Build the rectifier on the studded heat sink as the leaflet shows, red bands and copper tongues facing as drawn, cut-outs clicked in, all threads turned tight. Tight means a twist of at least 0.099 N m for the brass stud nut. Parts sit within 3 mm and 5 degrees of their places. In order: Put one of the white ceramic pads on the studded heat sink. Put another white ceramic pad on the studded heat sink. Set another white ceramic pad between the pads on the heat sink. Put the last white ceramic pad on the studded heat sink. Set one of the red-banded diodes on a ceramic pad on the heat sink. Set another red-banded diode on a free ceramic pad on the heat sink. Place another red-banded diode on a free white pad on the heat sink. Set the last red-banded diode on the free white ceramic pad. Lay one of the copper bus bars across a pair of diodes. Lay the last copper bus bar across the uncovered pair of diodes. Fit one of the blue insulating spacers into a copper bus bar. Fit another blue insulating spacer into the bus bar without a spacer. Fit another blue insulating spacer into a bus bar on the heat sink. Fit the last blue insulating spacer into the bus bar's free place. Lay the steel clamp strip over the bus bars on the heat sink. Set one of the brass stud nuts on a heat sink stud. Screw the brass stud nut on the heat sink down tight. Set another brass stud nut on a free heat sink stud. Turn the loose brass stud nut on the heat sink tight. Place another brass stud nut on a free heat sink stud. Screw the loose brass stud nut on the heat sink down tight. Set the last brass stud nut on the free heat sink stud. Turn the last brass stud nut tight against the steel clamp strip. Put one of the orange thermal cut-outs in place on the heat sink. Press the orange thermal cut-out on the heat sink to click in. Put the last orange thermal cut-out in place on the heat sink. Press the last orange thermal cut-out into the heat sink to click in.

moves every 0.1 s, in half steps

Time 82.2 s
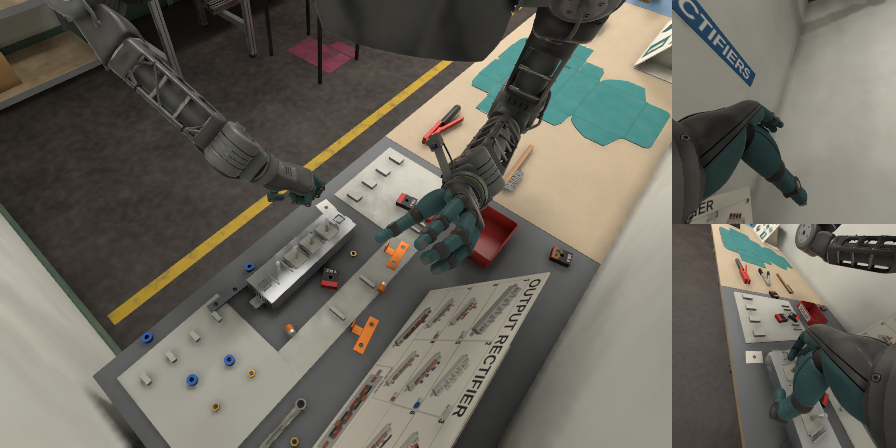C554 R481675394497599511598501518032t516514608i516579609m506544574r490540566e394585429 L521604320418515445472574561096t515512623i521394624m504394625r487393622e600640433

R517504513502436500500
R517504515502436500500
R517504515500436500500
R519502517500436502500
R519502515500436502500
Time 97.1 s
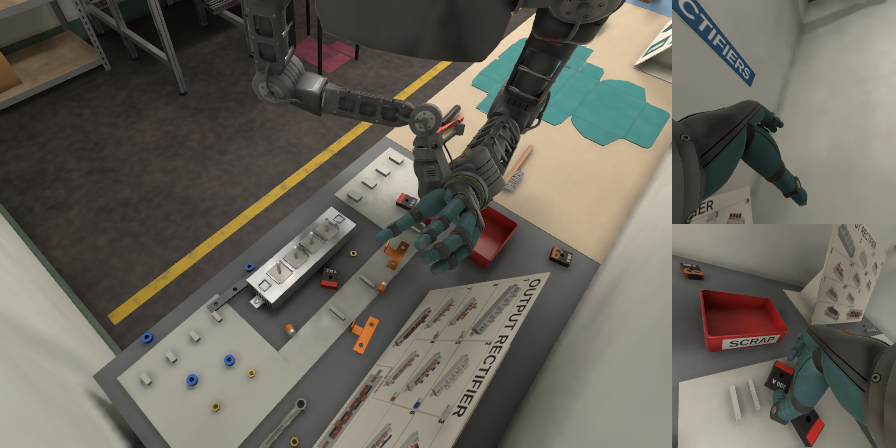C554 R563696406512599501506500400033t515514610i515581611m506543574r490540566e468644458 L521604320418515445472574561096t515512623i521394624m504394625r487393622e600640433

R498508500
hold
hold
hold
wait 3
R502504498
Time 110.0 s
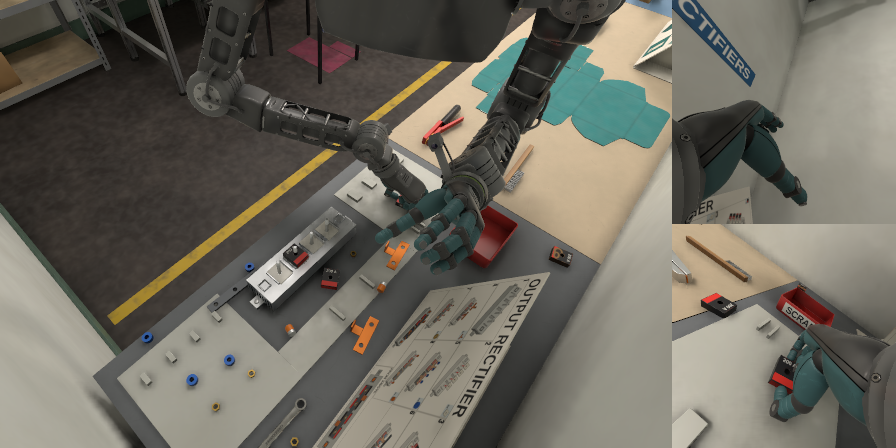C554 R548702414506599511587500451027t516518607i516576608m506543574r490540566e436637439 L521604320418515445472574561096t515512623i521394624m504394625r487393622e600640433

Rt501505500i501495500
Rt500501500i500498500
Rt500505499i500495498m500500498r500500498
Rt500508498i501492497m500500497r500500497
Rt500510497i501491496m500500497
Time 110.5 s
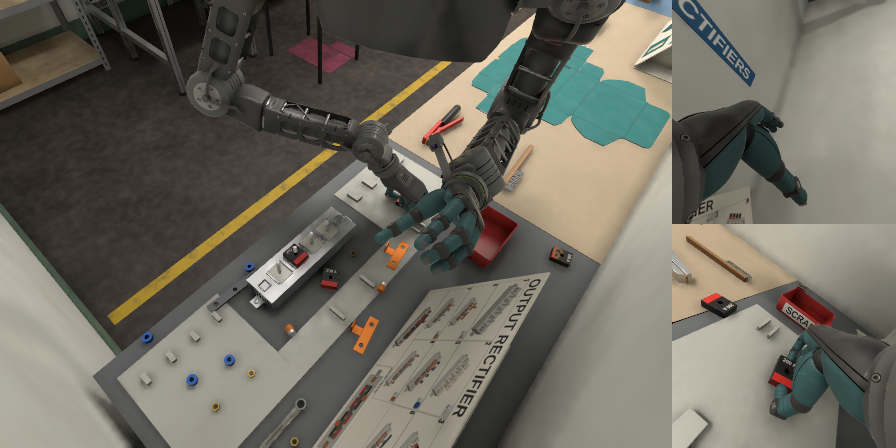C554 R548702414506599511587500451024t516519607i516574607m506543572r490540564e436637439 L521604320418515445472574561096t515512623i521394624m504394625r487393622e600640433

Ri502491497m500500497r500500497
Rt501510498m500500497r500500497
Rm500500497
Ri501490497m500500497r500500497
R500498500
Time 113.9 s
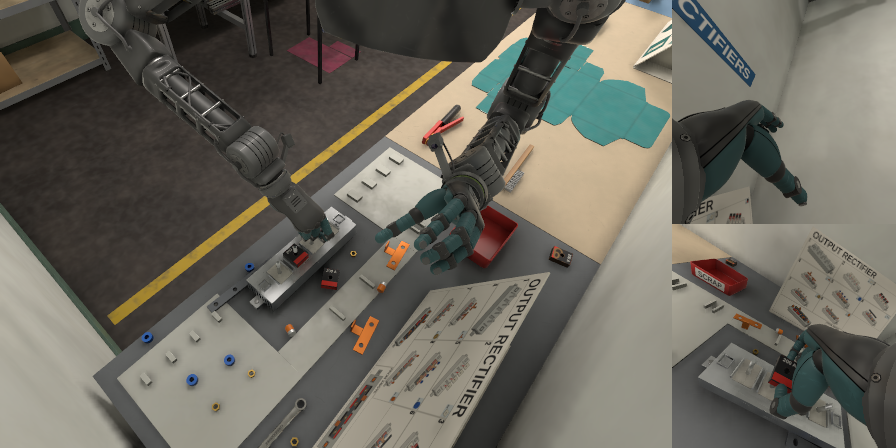C554 R490681377508599509575500434024t516520607i517574607m506545563r490542556e399601438 L521604320418515445472574561096t515512623i521394624m504394625r487393622e600640433

R500512500
R500512500
R500512500
R500516500
R500526502
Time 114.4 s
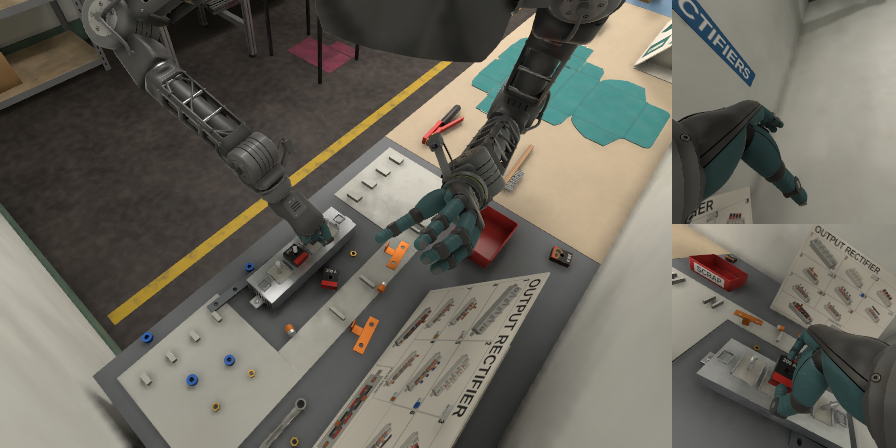C554 R489685377508599509575500434024t516520607i517574607m506545563r490542556e400602438 L521604320418515445472574561096t515512623i521394624m504394625r487393622e600640433

R500532502
R500532500
R500528498
R500522500
R500514500t501507498i501493499r500501500
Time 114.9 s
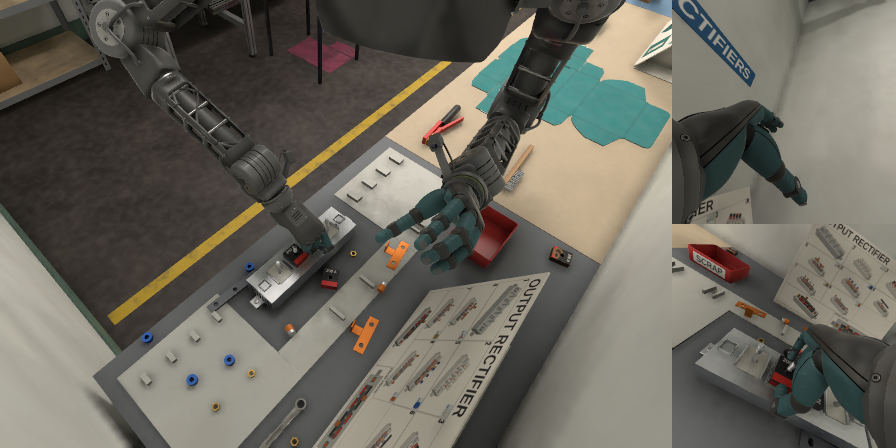C554 R490693377508599509575500434024t516520607i517574607m506545563r490542556e402606437 L521604320418515445472574561096t515512623i521394624m504394625r487393622e600640433

Rt500503499i500498499r500501500
Rt500499500i500501500r500499500
R500500500t499497500i500503499r500499500
Rt497494502i499504502
Rt499493503i499506503m500499505r500499504
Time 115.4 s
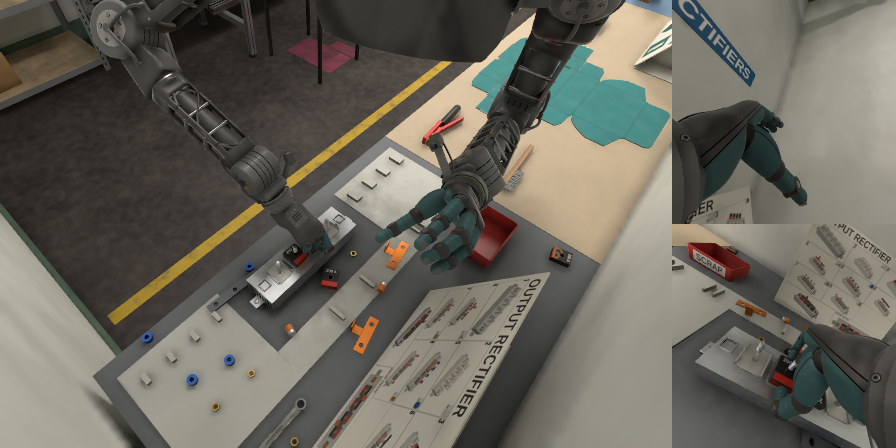C554 R490693377508599509575500434031t515516608i516578608m506545563r490542556e402606437 L521604320418515445472574561096t515512623i521394624m504394625r487393622e600640433

Rt500496503i499504503m500498507r500499506
Rm500498508r500500507
Rm500500506r500499506
Ri500499500m500501504r500499505
Rm500501503
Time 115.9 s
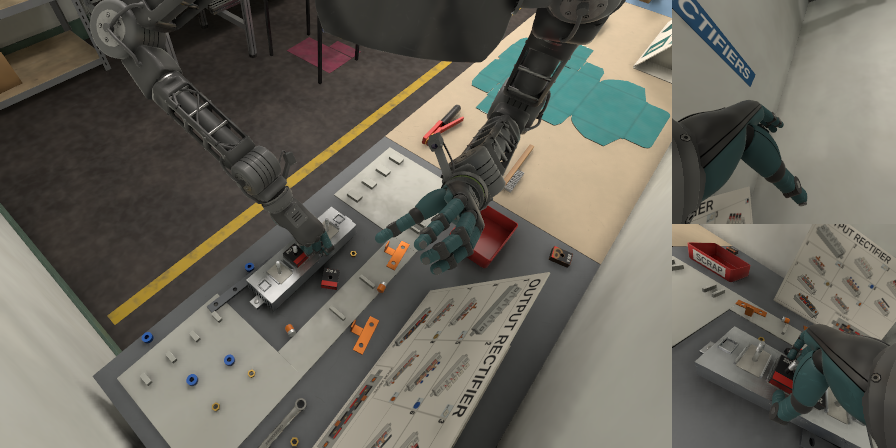C554 R490693377508599509575500434034t516513610i515581611m506543573r490540565e402606437 L521604320418515445472574561096t515512623i521394624m504394625r487393622e600640433

hold
hold
R500484500e493488495
R502462502
R507440507502506500500
R523430516502514500500
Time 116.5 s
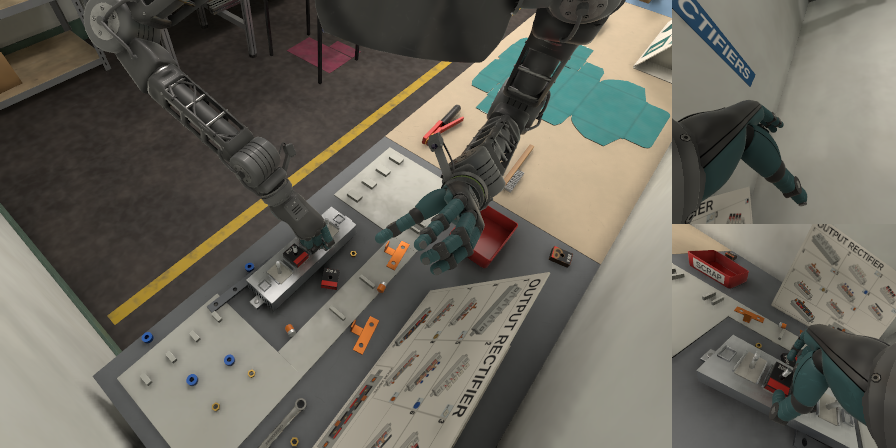C554 R490686377509599509574500433034t516513610i515580611m506543574r490540566e400603437 L521604320418515445472574561096t515512623i521394624m504394625r487393622e600640433

R554454541504524497500
R584484562503532495500
R602506571503536495500
R602514571503540495500
R600518570501544496500
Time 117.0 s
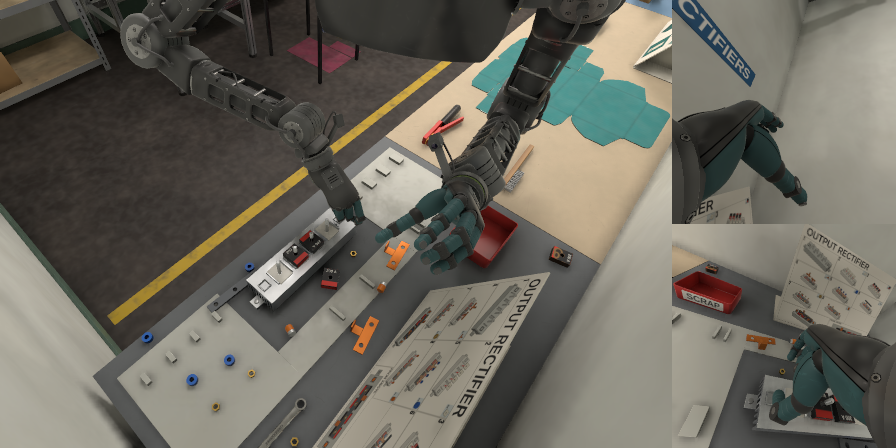C554 R511681392514599509551501414034t516513610i515580611m506543574r490540566e411618449 L521604320418515445473574561096t515512623i521394624m504394625r487393622e600640433

R598518570501546494500e596576570
R598518570501546494500
R595518568501546494500
R596520570501546494500
R596520572499546494500e616526573
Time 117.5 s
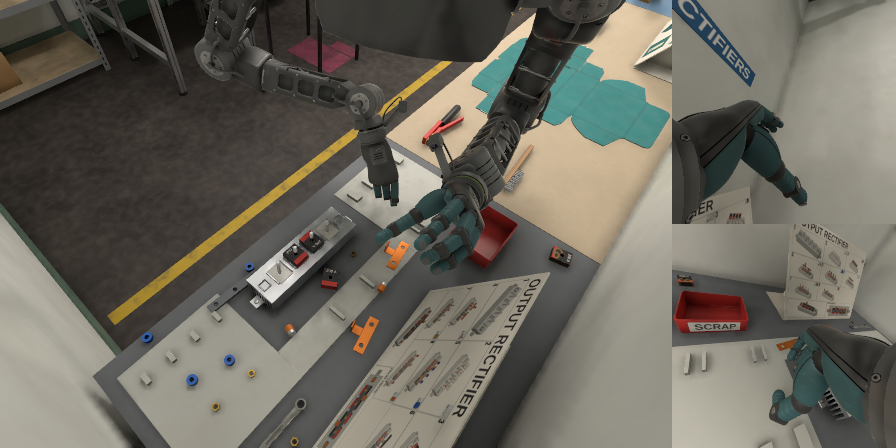C554 R538685411523597503510501401034t516513610i515580611m506543574r490540566e439634470 L521604320418515445473574561096t515512623i521394624m504394625r487393622e600640433

R598518570499546494500e617516563
R598516570499544494500e619506554
R600518572499542494500e620498546
R598518572497540494500e620490536
R595516568497536496500e614484527
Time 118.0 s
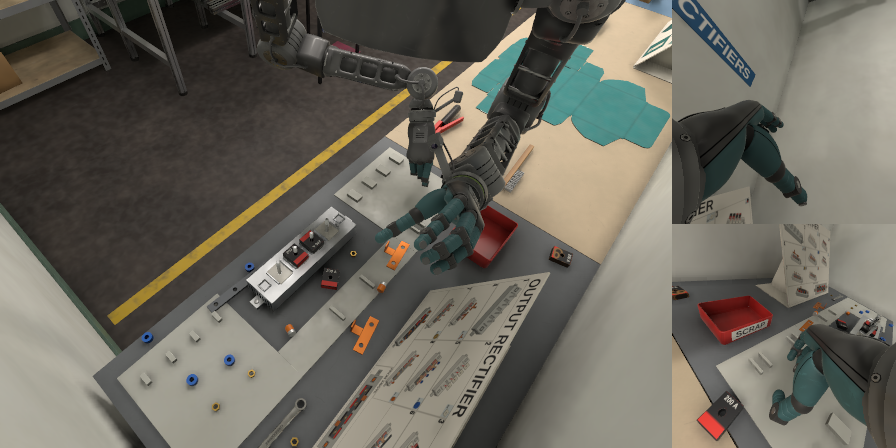C554 R564690430527596491470500405034t516513610i515580611m506543574r490540566e471635484 L521604320418515445472574561096t515512623i521394624m504394625r487393622e600640433

R586516562499530496500e604482516
R566520549499522496500
R544524533500516498500
R522522519
R507518507502504500500
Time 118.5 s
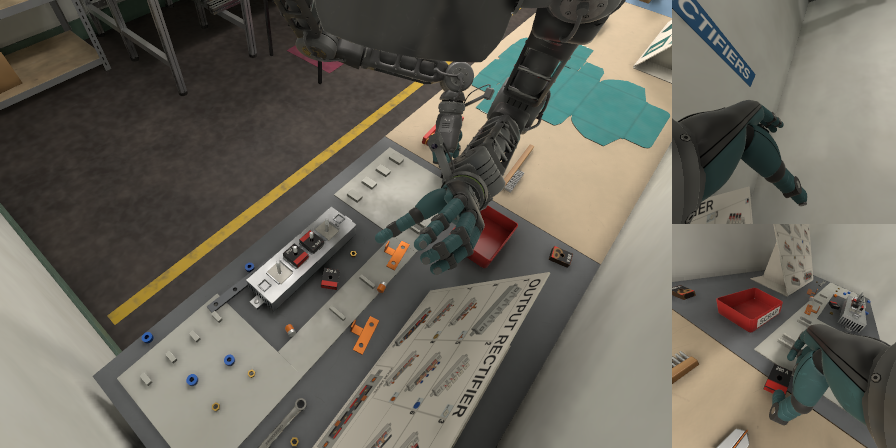C554 R580695441527595485452500412034t516513610i515580611m506543574r490540566e491632485 L521604320418515445472574561096t515512623i521394624m504394625r487393622e600640433

R500516502
R500514498
R500508498
hold
hold
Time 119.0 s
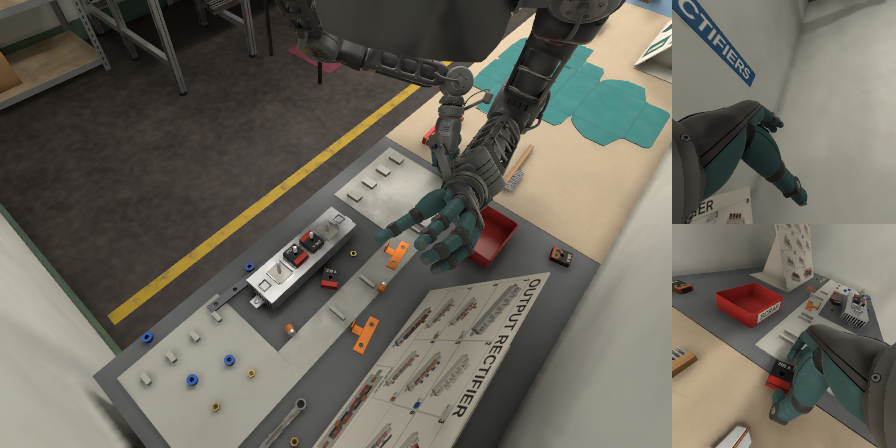C554 R580698441527595485451500413034t516513610i515580611m506543574r490540566e492632485 L521604320418515445472574561096t515512623i521394624m504394625r487393622e600640433

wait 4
R502504498
R501510494
R503516491
R501518494
R501516496
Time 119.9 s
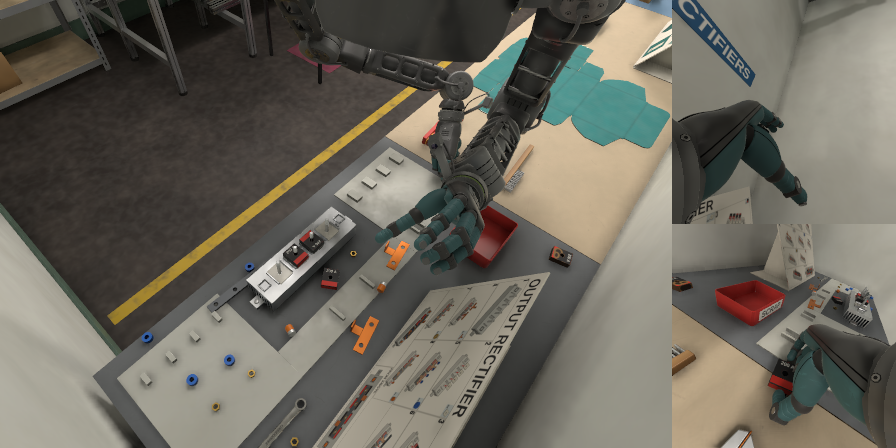C554 R581701440527595485451500413034t516513610i515580611m506543574r490540566e493632483 L521604320418515445472574561096t515512623i521394624m504394625r487393622e600640433

R500512498
hold
R500504500500500500500
Rt501505497i501496498
hold
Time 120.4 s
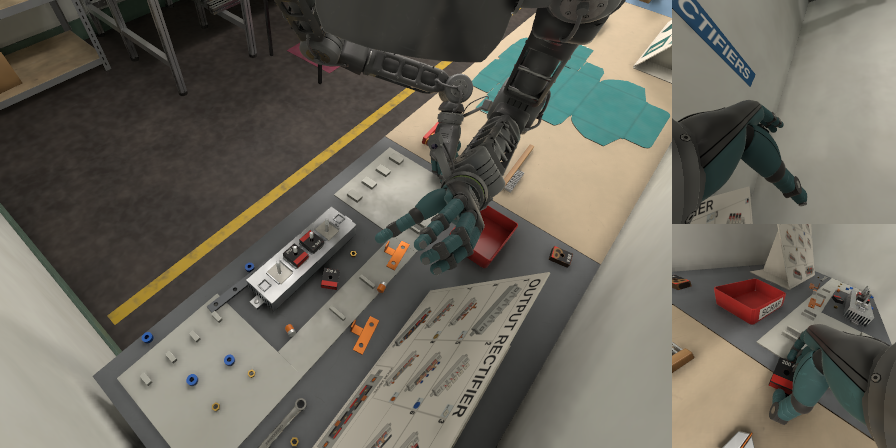C554 R581702439527595485451500413031t516515609i516578609m506543574r490540566e493632483 L521604320418515445472574561096t515512623i521394624m504394625r487393622e600640433

Ri501496498
Rt500503498i500495499
R500500500t500505499i500495500
Rt500502500i500499500
Rt500504499i500497499m500500499r500500499
Rt501507498i501494497m500500497r500500497
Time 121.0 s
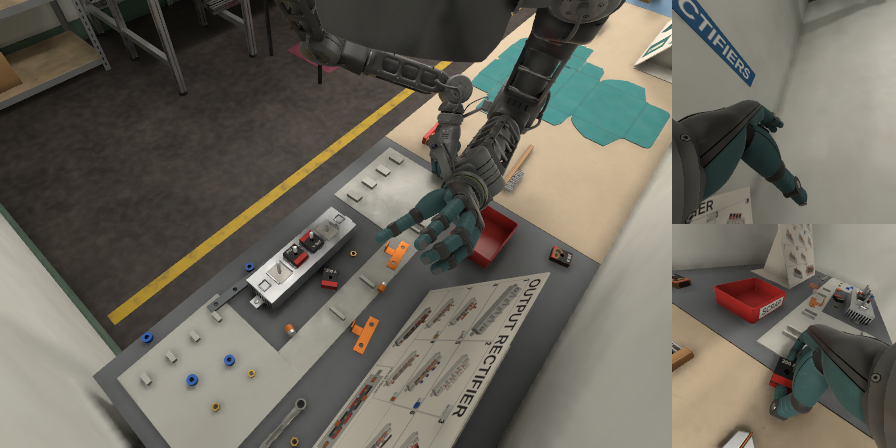C554 R581702439527595485451500413025t516519607i516574608m506543574r490540566e493633483 L521604320418515445472574561096t515512623i521394624m504394625r487393622e600640433

Rt501510498i502491497
Rt501509498m500500497r500500497
Ri501490497m500500497r500500497
Rt501509498m500500497
Rm500500497r500500497
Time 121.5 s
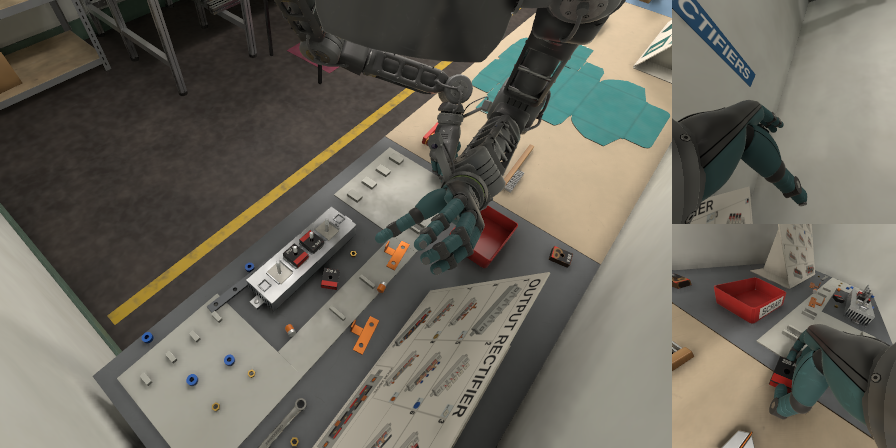C554 R581702439527595485451500413024t517520607i516574607m506544569r490540561e493633483 L521604320418515445472574561096t515512623i521394624m504394625r487393622e600640433

R500498500m500500497r500501497
R500490500
R496482499500498500500m500500497r500501497
R484478491500494500500
R466478480500488500500
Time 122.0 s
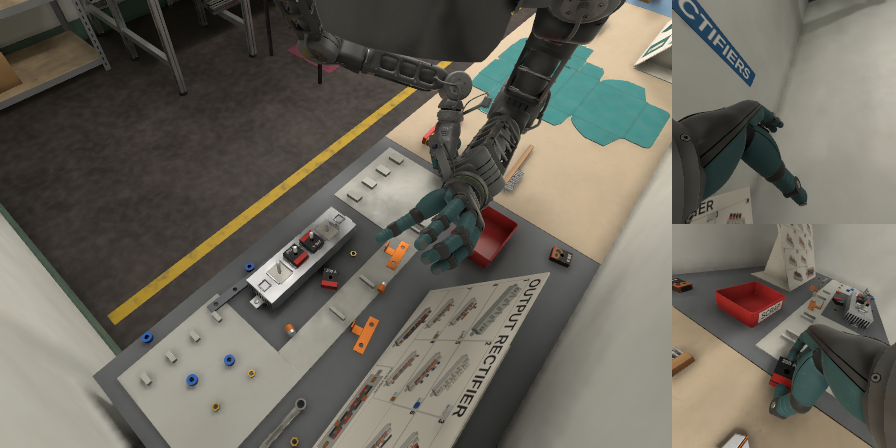C554 R580699439527595486453500412024t517519607i516574607m506544565r490541557e491633484 L521604320418515445473574561096t515512623i521394624m504394625r487393622e600640433

R445478463500480500500m500501498r500501499
R427478452498472500500e399518491
R415476444498464500500e381518480
R408474439500460500500e373510472
R408472437500456500500e371502462
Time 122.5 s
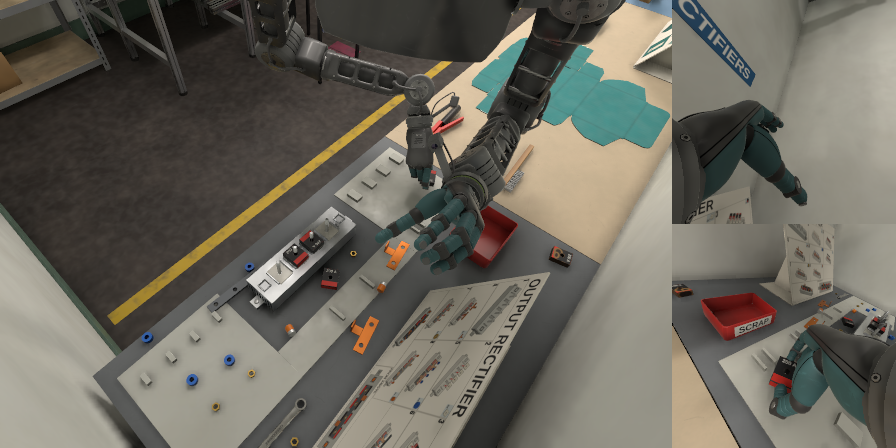C554 R560693426530595494479500402025t517519607i516574607m506545563r490542556e463637481 L521604320418515445473574561096t515512623i521394624m504394625r487393622e600640433

R408472437500454500500e372494452
R410472437500452500500e374486441
R412472438500452500500e376474429
R412472440500452498500e380462420
R412474440500452500500e383450415
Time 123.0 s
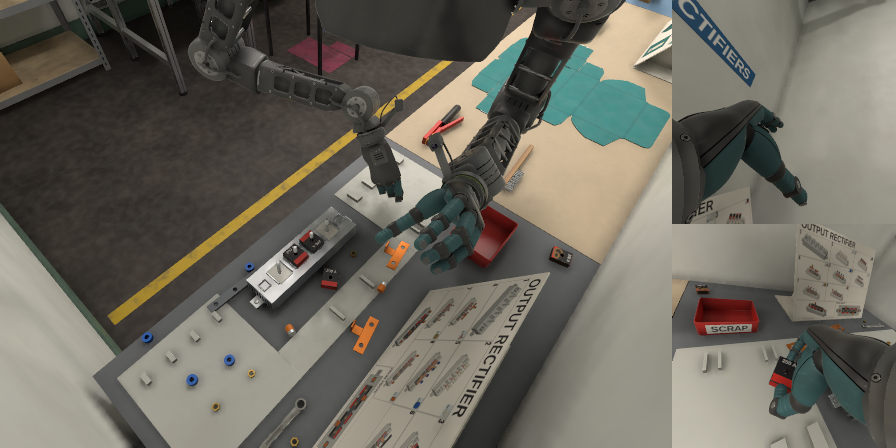C554 R536686410530595507524500403025t517519607i516574607m506545563r490542556e430631464 L521604320418515445472574561096t515512623i521394624m504394625r487393622e600640433

R410474441500452500500e391436412
R410472441500452500500
R410472439502454500500
R410472439502458500500
R417474444502466500500
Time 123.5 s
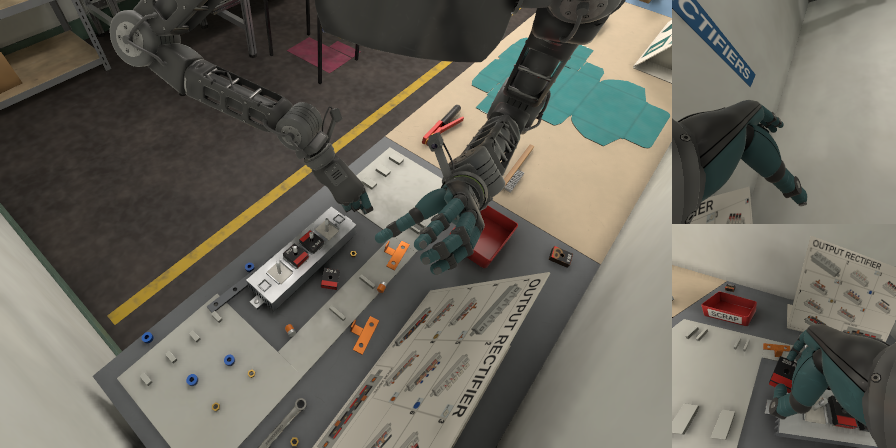C554 R511679395524595519562500422025t517519607i516574607m506545563r490542556e404610442 L521604320418515445472574561096t515512623i521394624m504394625r487393622e600640433

R429480452502472500500
R447492465500480500500
R465504474500486500500
R484512489
R495514497502496500500
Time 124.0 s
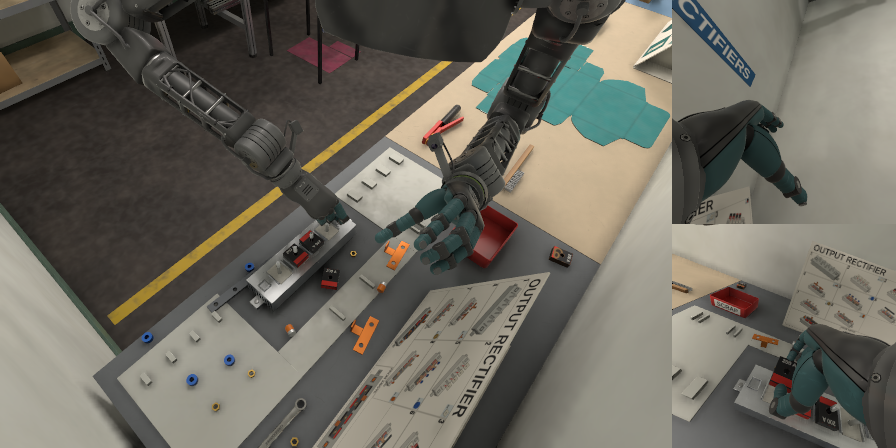C554 R498677386520595523575500434025t517519607i516574607m506545563r490542556e398598434 L521604320418515445472574561096t515512623i521394624m504394625r487393622e600640433

R500514502
R500512500
hold
R500502500
hold
hold
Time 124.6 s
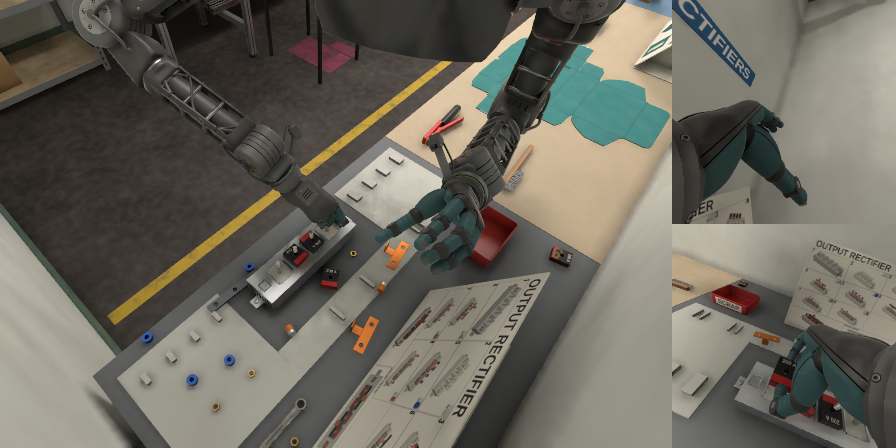C554 R498680386520595524575500434025t517519607i516574607m506545563r490542556e399599434 L521604320418515445472574561096t515512623i521394624m504394625r487393622e600640433

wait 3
R501506504
R499512506500498500500
R499514504
R500512500
R500512500
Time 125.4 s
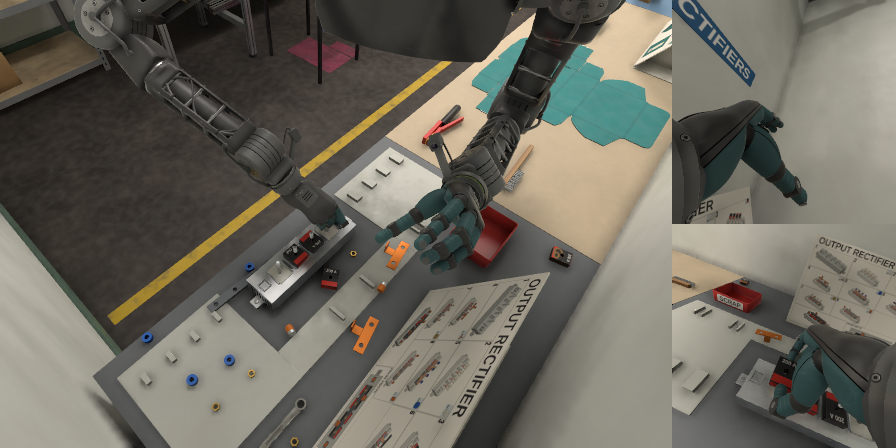C554 R498682387520595524576500435025t517519607i516574607m506545563r490542556e399600434 L521604320418515445472574561096t515512623i521394624m504394625r487393622e600640433

R500516500
R500526500
R500532500
R500532500
R500530500t499510497r500501500
